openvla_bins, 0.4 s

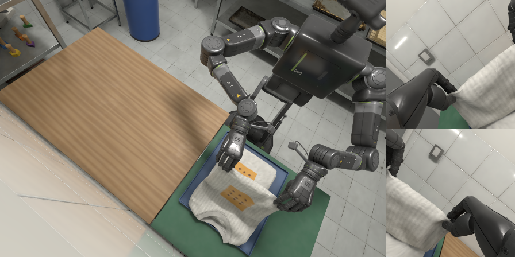R 126 143 714, -29 79 54, -26 48 -84, 1, tips 22 36 125, 22 54 127, 5 50 126, -12 47 121, -27 49 110. L 303 262 683, -42 71 56, 46 -36 81, 2, tips 12 -34 125, 23 -49 125, 5 -53 127, -13 -48 122, -28 -49 110. Base. Camera 945, 11 -41 -91

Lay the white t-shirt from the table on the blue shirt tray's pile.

135 124 147 128 128 128 0 128 128 128 128 128 128 128 128 128 128 128 128 128 128 128 135 124 148 128 128 128 1 128 128 128 128 128 128 128 128 128 128 128 128 128 128 128 128 128 128
